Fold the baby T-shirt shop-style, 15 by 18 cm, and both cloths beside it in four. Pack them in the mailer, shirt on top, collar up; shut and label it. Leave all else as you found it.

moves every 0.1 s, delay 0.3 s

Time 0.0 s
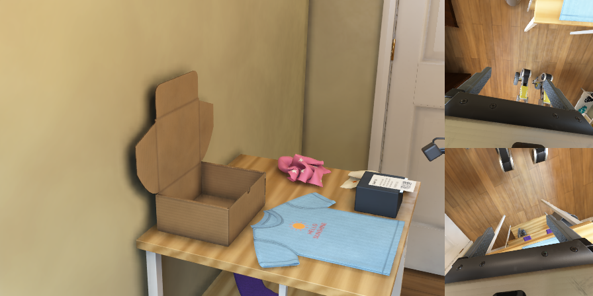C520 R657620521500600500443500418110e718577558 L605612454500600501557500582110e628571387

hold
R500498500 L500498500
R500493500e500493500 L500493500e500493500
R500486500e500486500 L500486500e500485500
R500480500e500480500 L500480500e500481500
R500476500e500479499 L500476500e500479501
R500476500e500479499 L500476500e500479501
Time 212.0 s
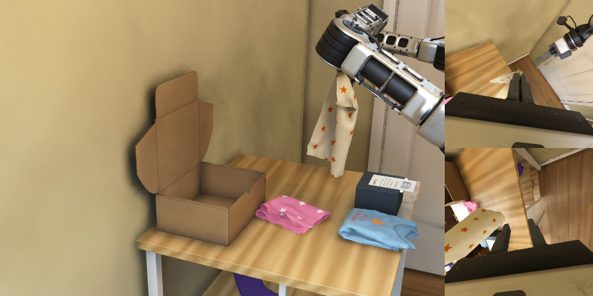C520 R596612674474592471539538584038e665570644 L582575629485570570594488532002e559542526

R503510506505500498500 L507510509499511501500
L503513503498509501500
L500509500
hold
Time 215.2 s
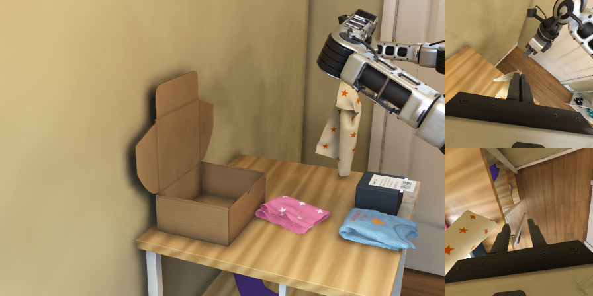C520 R600624681485598488541517590038e666572645 L589580639503573569600491505002e561549535

hold
hold
hold
hold
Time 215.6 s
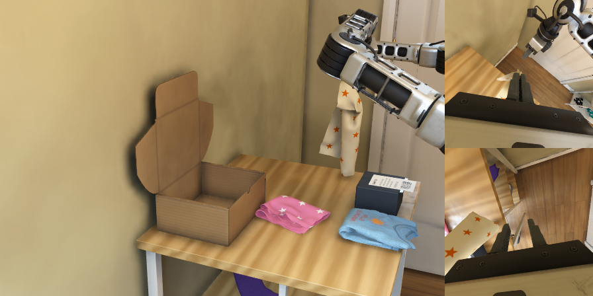C520 R600624681485598488541517590038e666572645 L589580639503573569600491505002e561549535

hold
hold
hold
hold
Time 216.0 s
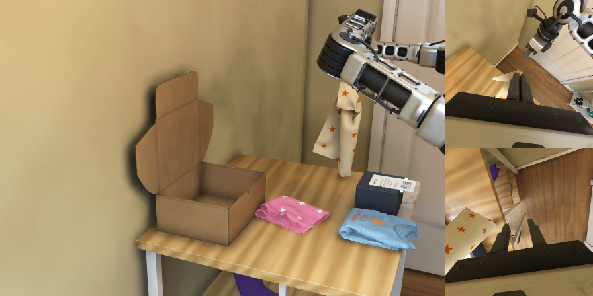C520 R600624681485598488541517590038e666572645 L589580639503573569600491505002e561549535

hold
hold
hold
hold
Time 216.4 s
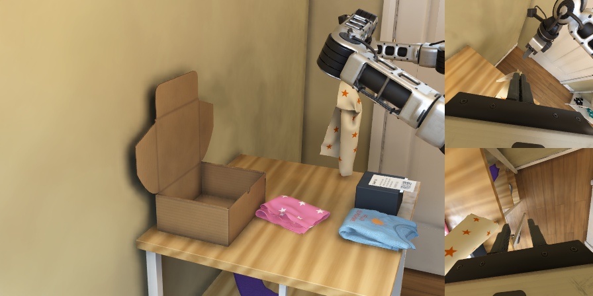C520 R600624681485598488541517590038e666572645 L589580639503573569600491505002e561549535

hold
hold
hold
hold
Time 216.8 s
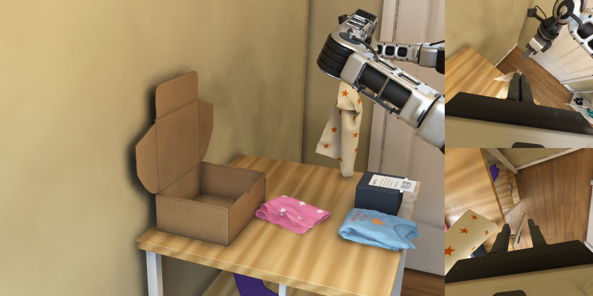C520 R600624681485598488541517590038e666572645 L589580639503573569600491505002e561549535

hold
hold
hold
hold
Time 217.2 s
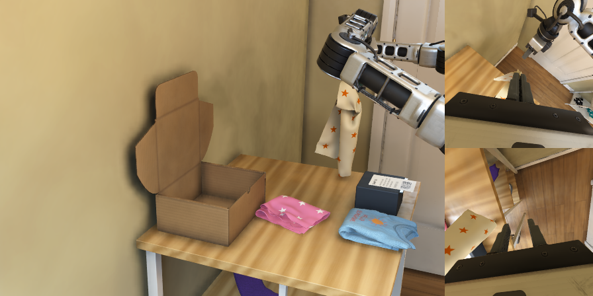C520 R600624681485598488541517590038e666572645 L589580639503573569600491505002e561549535

hold
hold
hold
hold
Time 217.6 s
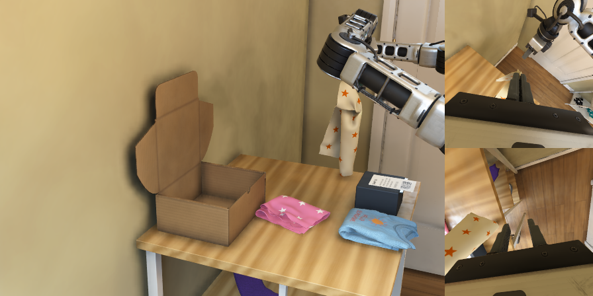C520 R600624681485598488541517590038e666572645 L589580639503573569600491505002e561549535

hold
hold
hold
hold
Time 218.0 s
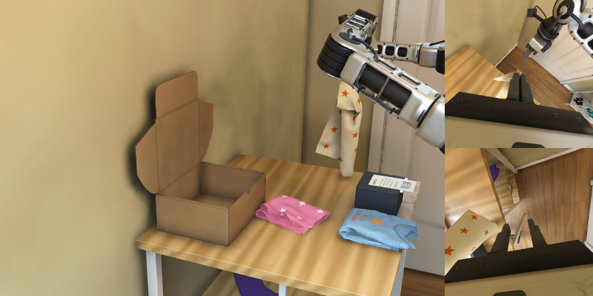C520 R600624681485598488541517590038e666572645 L589580639503573569600491505002e561549535

hold
hold
hold
hold
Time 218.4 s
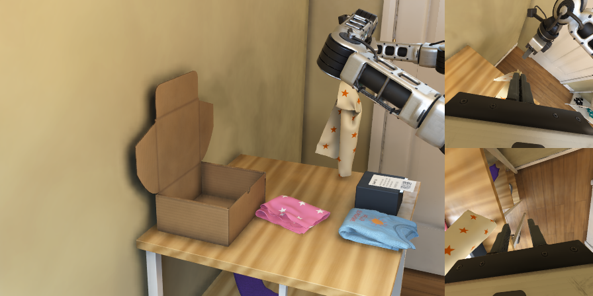C520 R600624681485598488541517590038e666572645 L589580639503573569600491505002e561549535

hold
hold
hold
hold
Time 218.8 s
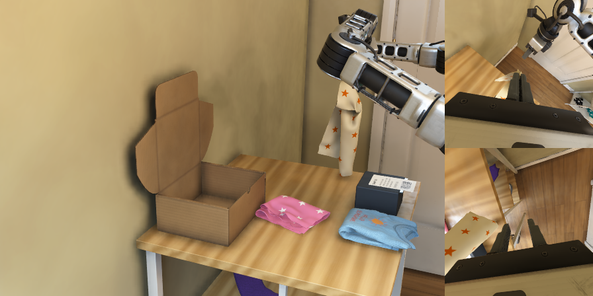C520 R600624681485598488541517590038e666572645 L589580639503573569600491505002e561549535

hold
hold
hold
hold
hold
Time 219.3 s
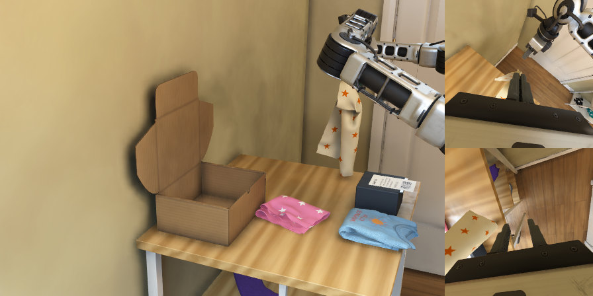C520 R600624681485598488541517590038e666572645 L589580639503573569600491505002e561549535

hold
hold
L499514497499501500500
L497528493497501500500
L494529488497499499500
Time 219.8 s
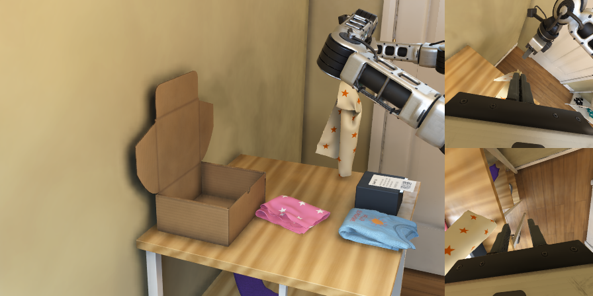C520 R600624681485598488541517590038e666572645 L589580639503573569600491505002e561549535

L492524483498497499500
L490521477499496499500e486502481
L488520474499496499500e486499478
L488519474498495499500
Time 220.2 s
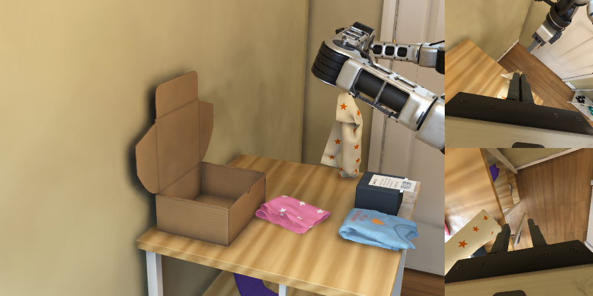C520 R600624681485598488541517590038e666572645 L587590635503575566599491506002e558553534

L489519475497494498500
L489520477497493498500
R499500499 L488521478497491497500
R495502496500500499500 L488521478497490497500
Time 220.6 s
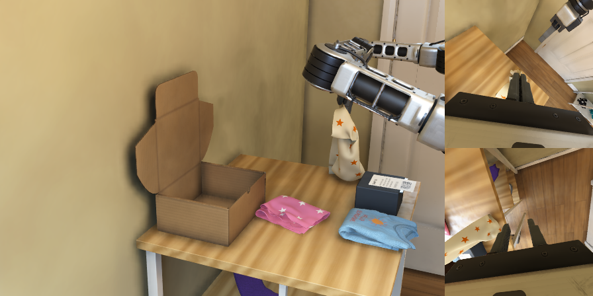C520 R600624681485598488541517590038e666571645 L583599624499576565599489513002e552554525

R490505493501500498500 L488521477497490497500
R484509488502500496500 L488521477497491497500
R480512484502499495500 L488521478498491497500e494505486
R479512482502499495500 L488521478498490497500
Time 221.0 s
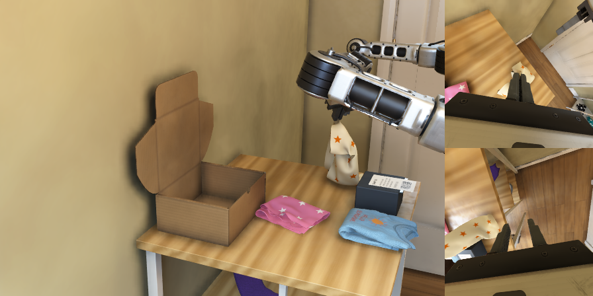C520 R599624680486598488541517590038e665572644 L577608614494579561595486527002e548556518

R480512481503500495500 L488521478497490496500
R482512480503500495500 L488521478497490495500
R483512479503499496500 L488521479497489495500
R483512478503500498500 L488521479497489494500
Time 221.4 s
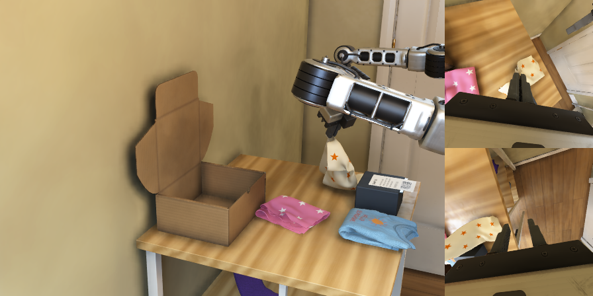C520 R590629673493599491541511590038e657573641 L572618604489581557589482541002e545559511

R484513477503500499500 L488522479497489494500
R485513477503500499500 L487522479498489494500e496509484
R486512477502500499500 L487521480498489494500
R489509481502500499500e490498494 L489516484498491495500
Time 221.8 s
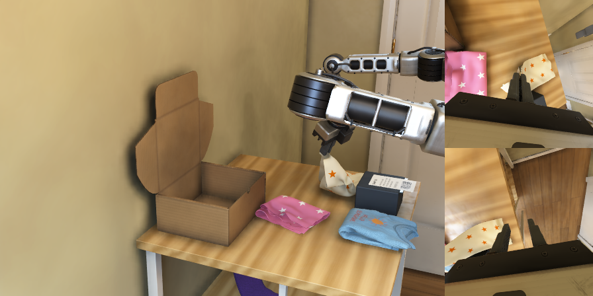C520 R583635663498600496542504591038e650574638 L567627595488585552580477556002e542564505

R492507486e493497495 L493511489498494497500
R496503493e498499498 L496506494499497499500
R499501498500500500500e499503500
Re499501500
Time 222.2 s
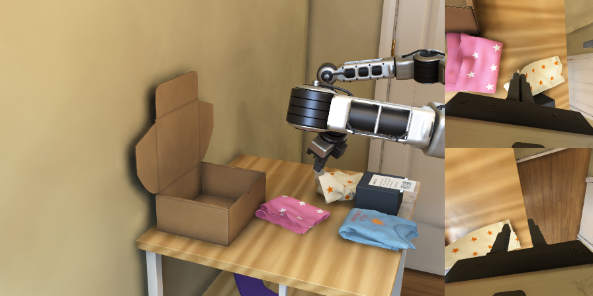C520 R577640654500600500541500591038e646575635 L562635587487587548569473568002e540568498

hold
hold
R500500500
hold
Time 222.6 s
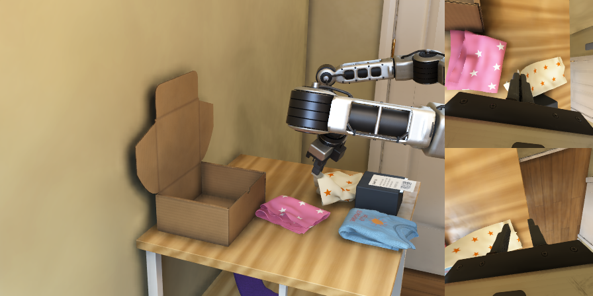C520 R576640653500600500541500591038e645575634 L561636586487587547567473569002e540568497

R500501499
R500503494
R501507487
R501512481500499500500
R500516477
R501519477
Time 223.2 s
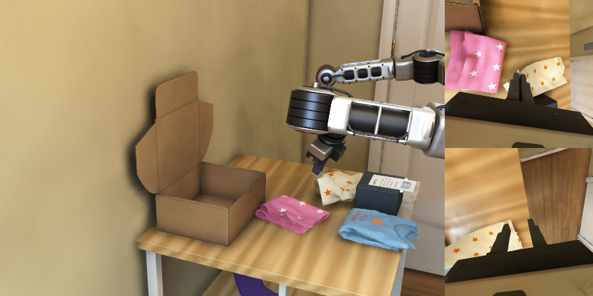C520 R576641652500600500541500591038e646575635 L561636586487587547567473569002e540568497

R501521479500499500500
R502523483
R501524485
R501521489
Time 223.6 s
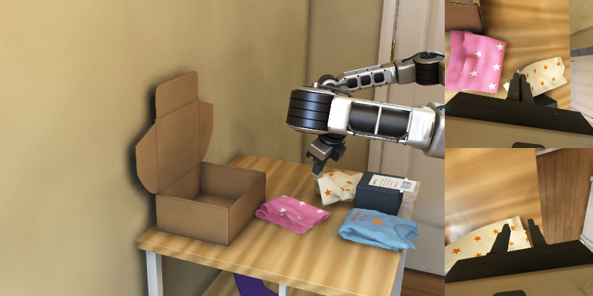C520 R577647643500600500541500591038e647577636 L561636586487587547567473569002e540568497

R501516494
R501513497
R500511499
R500507500
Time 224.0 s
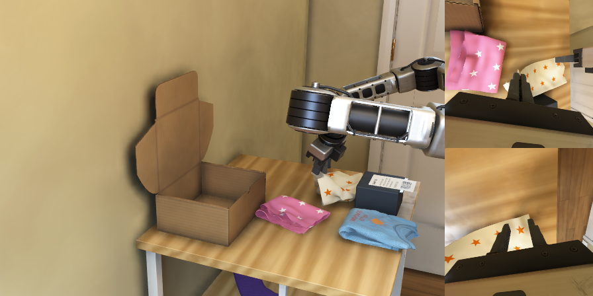C520 R577657636500600500540500592038e646581635 L561636586487587547567473569002e540568497

R500505500500500500497
hold
R500503500500500500497
hold
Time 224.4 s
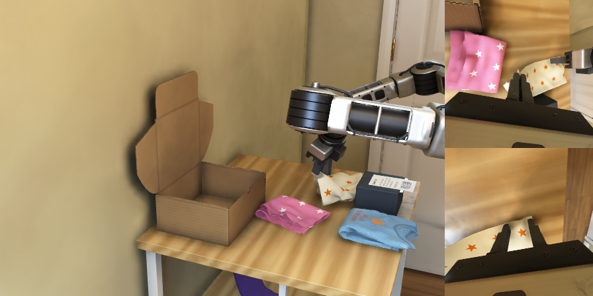C520 R577662636500600500540500592038e646584635 L561636586487587547567473569002e540568497

R500503500500500499497
R500503499
R500503498501500500496
R500503498
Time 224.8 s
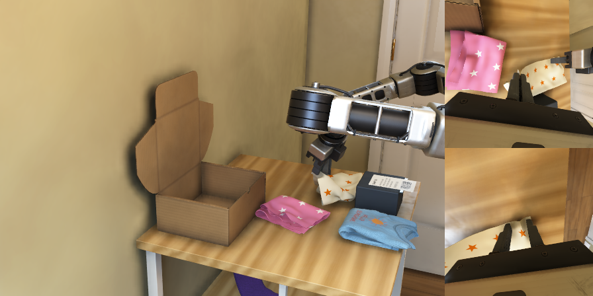C520 R577662635500600500540500592032e646584635 L561636586487587547567473569002e540568497

R500503499500500500497
R499503498
R500503498500500500496
R500503498
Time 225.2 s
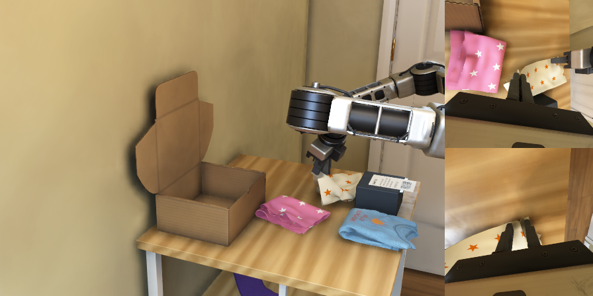C520 R577662635500600500540500592025e645584634 L561636586487587547567473569002e540568497

R500503498500500499497
R499503497
R500503498500500500497
R500503498
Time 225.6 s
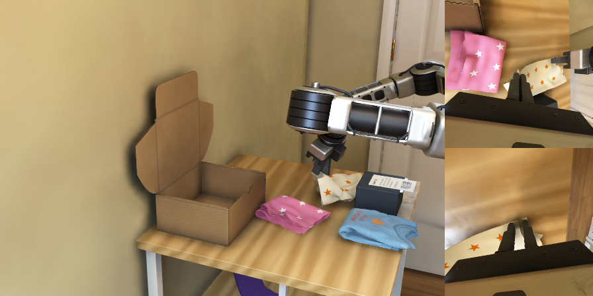C520 R577662634499600500540500592018e645584634 L561636586487587547567473569002e540568497

R500503498500500500497
R499503497
hold
R500503498
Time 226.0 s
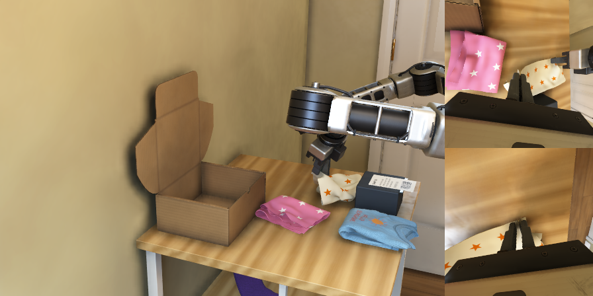C520 R576662633500600500540500592012e645584634 L561636586487587547567473569002e540568497

R500503497
hold
hold
R500503499
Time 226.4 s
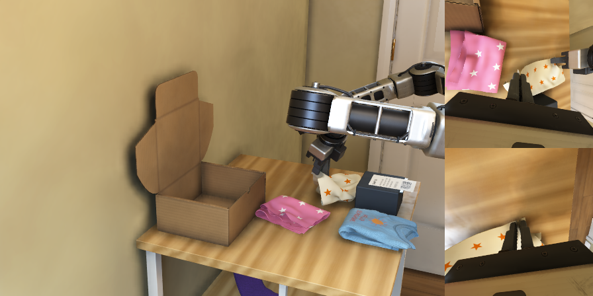C520 R576662633500600500540500592009e644584634 L561636586487587547567473569002e540568497

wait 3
R500501499
R500499499
R500498500500500500495
R500496500
R500491499501498502500
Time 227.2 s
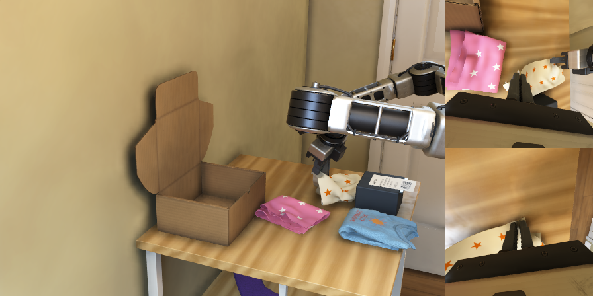C520 R576662632500600500540500592009e644584634 L561636586487587547567473569002e540568497

R500486498502496504500
R500482498503494506500
R500480498502492507490
R500486499501495504500
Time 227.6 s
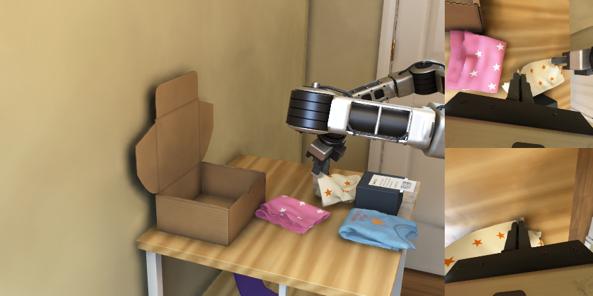C520 R576660632499600500539500592003e645582634 L561636586487587547567473569002e540568497

hold
hold
hold
hold
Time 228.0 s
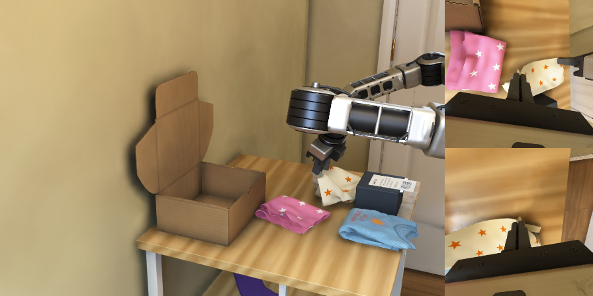C520 R576652631490599503530500595003e650577638 L561636586487587547567473569002e540568497

R500494500500498503500 L500500500500500500518
R501487499500495505500 L500500500500500500534
R501479498500493507500
R501475497500492509500 L500499499
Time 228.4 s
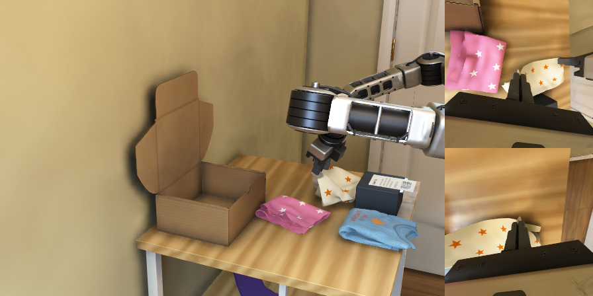C520 R576652631490599503530500595003e650577637 L561636586487587547567473569002e540568497

R501472497500492510500 L499494496498499498500
R500472497499492510500 L498488491496498497500
R500472497499491509500e519488506 L496485484494496496500
R500472496499491509500 L494484479492495495500
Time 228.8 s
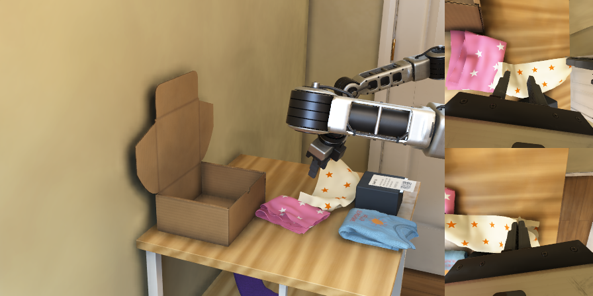C520 R576643630478597502520503598003e657574641 L561636586487588547567473569036e540568497

R499472494499491508500 L493490476492495495500
R499473494498491507500 L491497474493494496500
R498472493498492506500 L490500473494494496500
R498472491498492506500 L490500472494494496500
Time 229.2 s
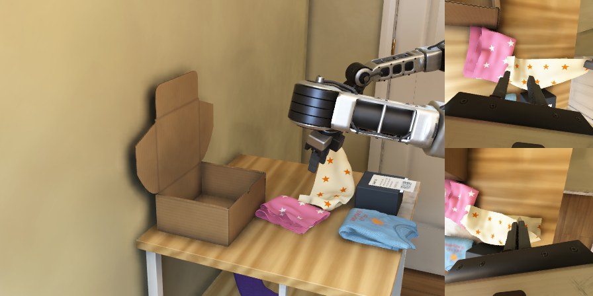C520 R576630628464593497506506600003e665569644 L559629578491592537561476575036e541565492

R498472489498491506500 L489500470494494496500
R498473489498491507500 L489500469493494496500e504498478
R497473488498491507500 L488500468493493496500
R497473488498491506500 L488500468494494497500
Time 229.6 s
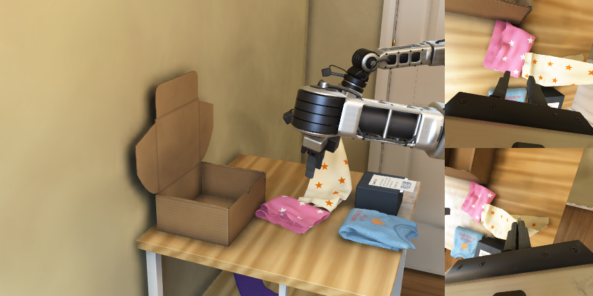C520 R576618625456589489492508599003e670567645 L555629566493596528552479583036e541565483

R496473488498492506500 L490501473495495497500
R496473488497492506500 L492501480496496498500
R496473488497492506500 L495500490498498499500
R496474487498492505500
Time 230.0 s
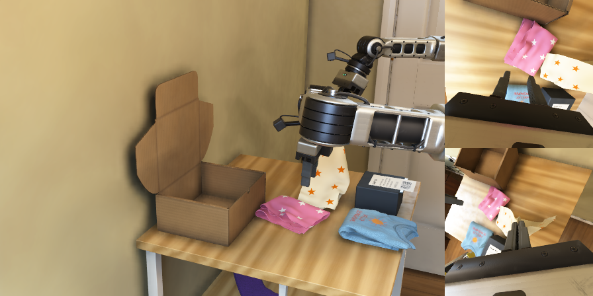C520 R574606619450584480478510597003e672565645 L550629552497598519543485589036e543566472

R497475487499493504500 L500500500
R497475487499493503500
R496474486498493503500e493490496
R495475485498494503500
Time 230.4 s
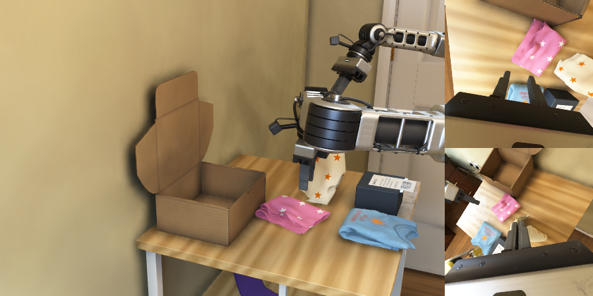C520 R573594614446579471466511593003e672564645 L548629548498599516541486590036e544567468

R495475485498494503500
R496476485498493503500
R495476485499493503500
R495476485499494503500
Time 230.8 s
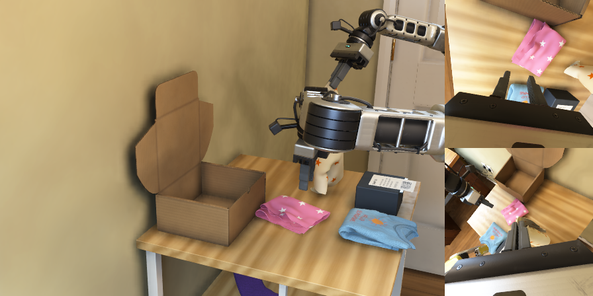C520 R571583608446576464456511589003e669560643 L548629548498599516541486590036e544567468

R496480487499495503500
R497487491499496502500
R498493495
hold
